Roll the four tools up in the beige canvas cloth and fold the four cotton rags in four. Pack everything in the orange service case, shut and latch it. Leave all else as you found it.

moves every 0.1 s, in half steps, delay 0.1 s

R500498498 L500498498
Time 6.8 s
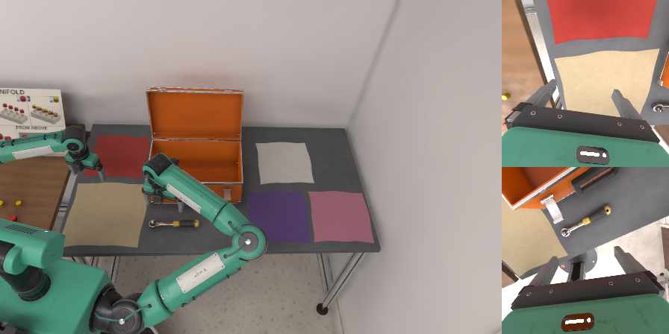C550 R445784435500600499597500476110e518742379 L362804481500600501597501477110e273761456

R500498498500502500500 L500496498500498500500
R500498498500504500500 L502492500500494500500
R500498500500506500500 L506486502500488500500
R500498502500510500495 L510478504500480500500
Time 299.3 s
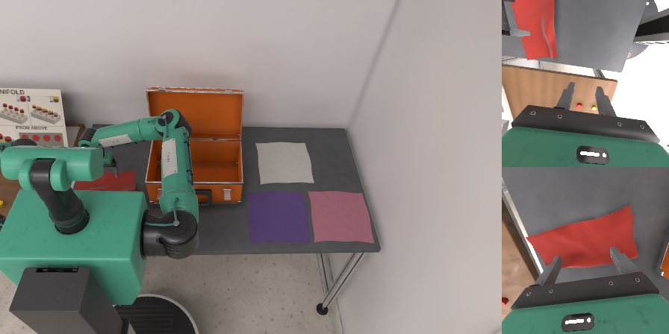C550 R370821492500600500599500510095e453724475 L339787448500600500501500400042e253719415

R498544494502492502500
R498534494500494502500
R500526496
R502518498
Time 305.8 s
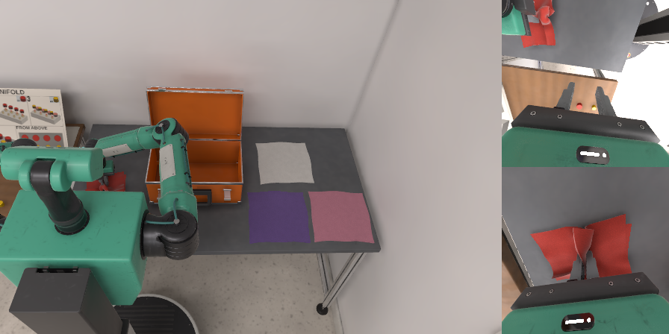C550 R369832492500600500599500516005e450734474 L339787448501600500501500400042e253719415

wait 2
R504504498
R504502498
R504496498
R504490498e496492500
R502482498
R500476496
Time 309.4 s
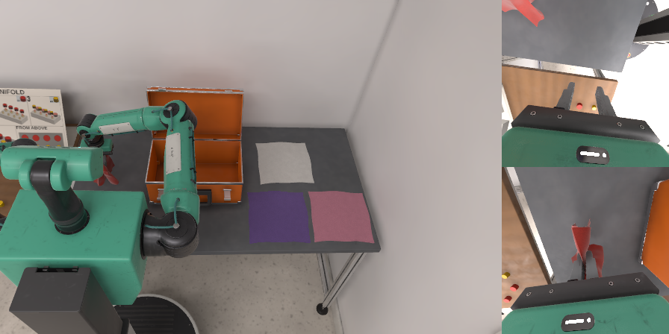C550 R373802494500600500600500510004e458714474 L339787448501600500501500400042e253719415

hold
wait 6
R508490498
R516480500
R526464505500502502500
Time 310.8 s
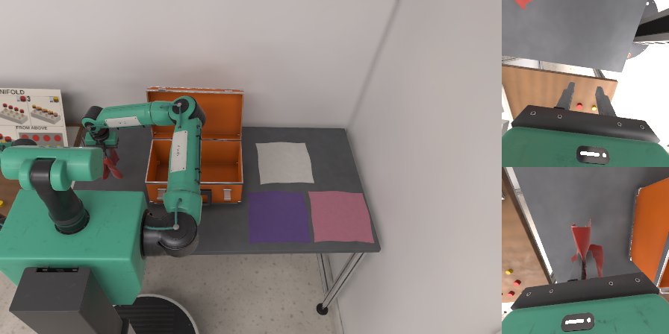C550 R381792496500600500600500508004e467707474 L339787448501600500501500400042e253719415

R554430511
R558434513500502500500e546464485
R562444513500504500500
R570460516500504498500
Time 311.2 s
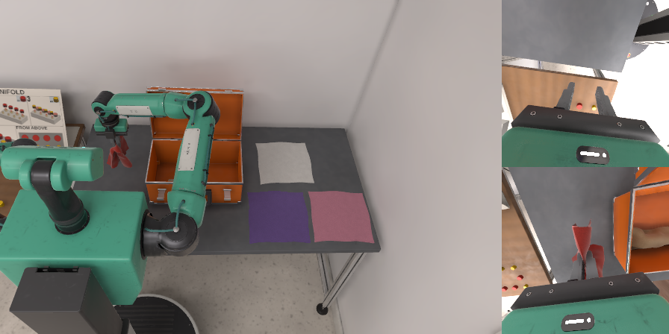C550 R393777499499600500600501506004e479699471 L339787448501600500501500400042e253720415

R578474516
R584486518500502500500 L502498498500502502500
R586494520500504500500
R586498520e558506483
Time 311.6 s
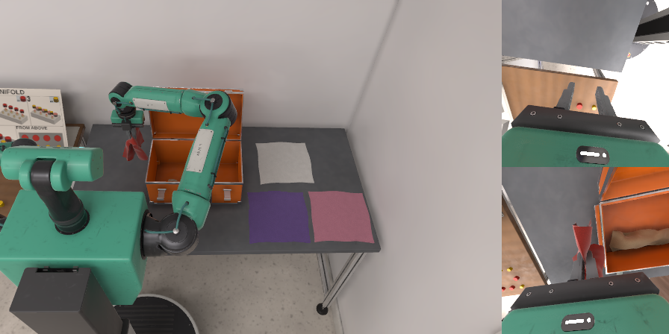C550 R409770503500600500600500503004e493696467 L339787448500600500501500400042e253720415

R582500518500502500500e554504481
R566510514500502500500e542510487
R552524511e532518493
R536540509e518524500
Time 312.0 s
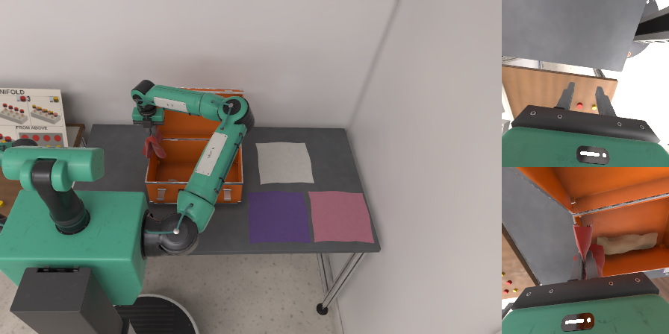C550 R426771508500600500600500501004e506698463 L339787448500600500501500400042e253720415

R522552505e508528506
R512556502e502526508
R508558500
R506554500
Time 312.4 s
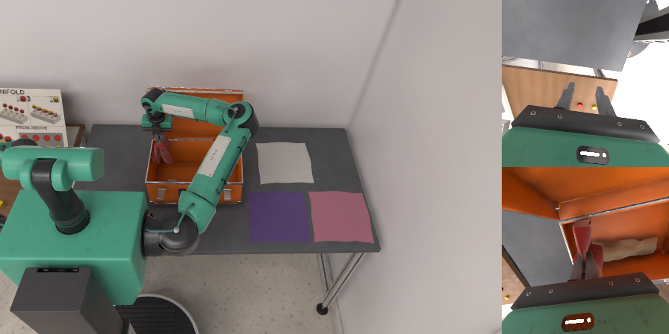C550 R431782509500600500600500501004e509703463 L339787448500600500501500400042e253719415

R506554498500502502500
R504550498502502506500
R504548498502500506500
R504546498500500506500
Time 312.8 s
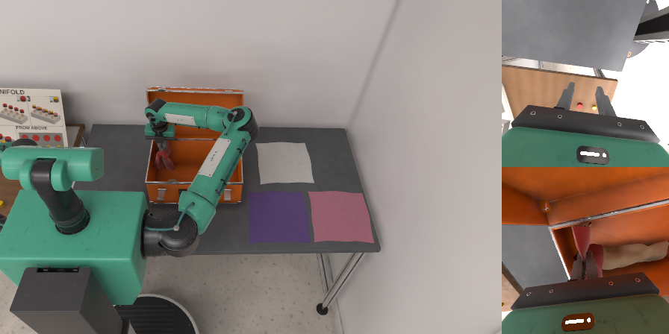C550 R432795510498600500600502501004e510709465 L339787448500600500501500400042e253720415

R502546498500500508500
R502546498500500508500
R506542498500500508500
R512536498502500512500e518526494
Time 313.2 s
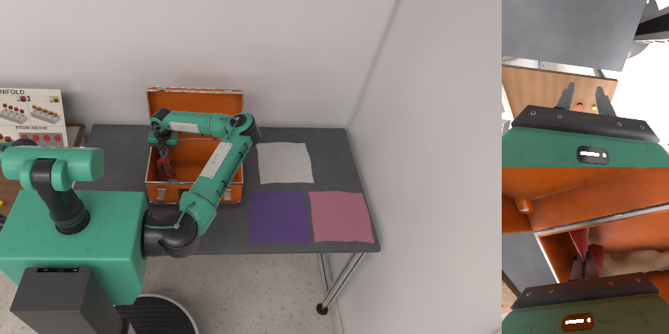C550 R432805510493600499600507501004e512717465 L339787448500600500501500400042e253719415

R518532498502500516500
R524524499500500518500
R528522499500500520500
R528522499502500520500
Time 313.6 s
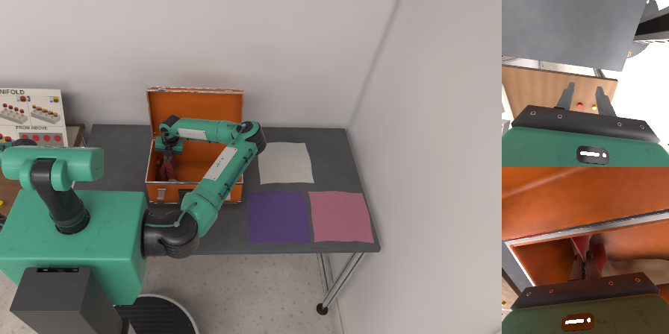C550 R436813510482598500598518501004e518723463 L339787448500600500501500400042e253719415

R526520499502500520500
R526518499500500520500
R526518499500500518500
R526518499500500518500
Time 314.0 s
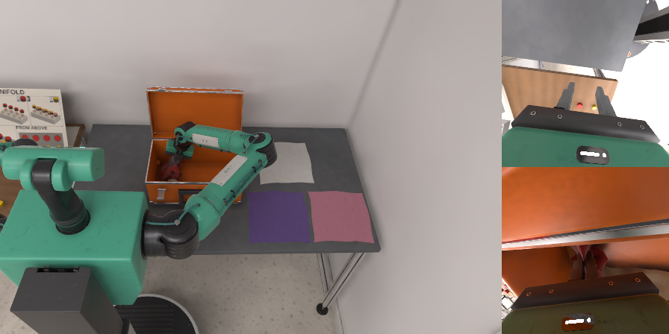C550 R442818510467595500595533501004e528730457 L339787448500600500501500400042e253719415

R524518499500500518500
R524518499500500518500
R524518497500500518500
R524516499502500518500
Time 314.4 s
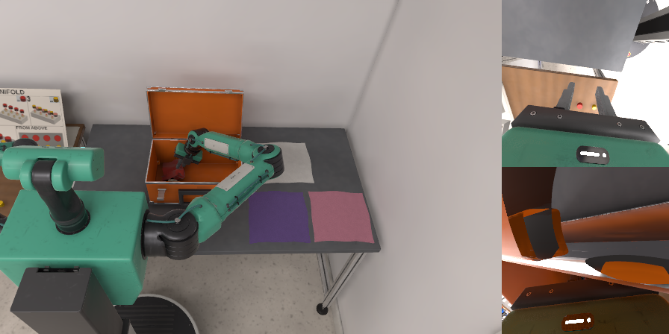C550 R447822510455589499589545501004e535737451 L339787448500600500501500400042e253719415

R522514499502500516500
R520510496500500514500
R520510498500500514500
R516510498500500512500
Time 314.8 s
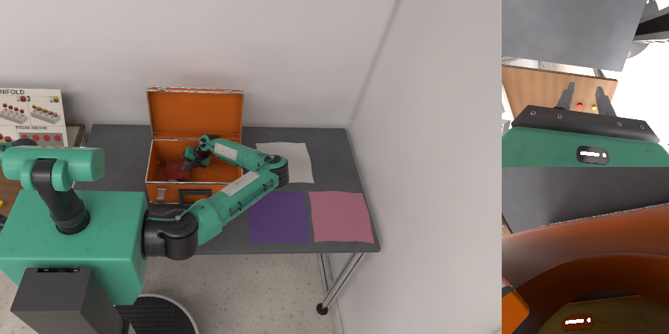C550 R452826510444583499583556501004e539743445 L339787448500600500501500400042e253719415

R516508498500500510500
R510504498500500508500
R506500498
hold
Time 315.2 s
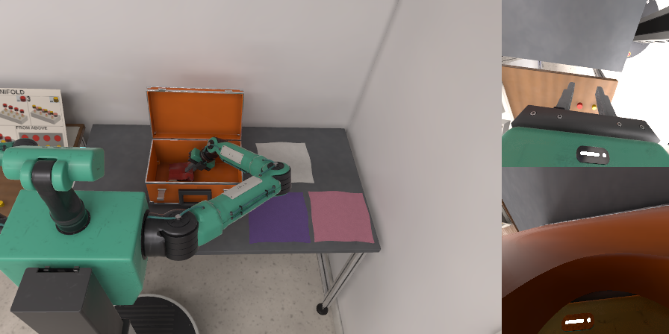C550 R455827510437578499578563501004e542747442 L339787448500600500501500400042e253719415

R500500498
hold
hold
hold
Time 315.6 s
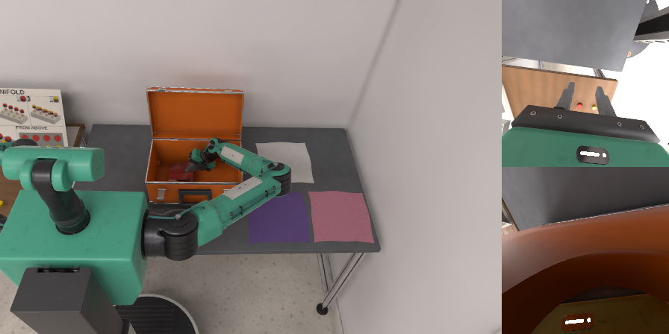C550 R455828510437578499578563501004e542748442 L339787448500600500501500400042e253719415

hold
hold
R498498498
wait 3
R504498498
R510498498500500500509
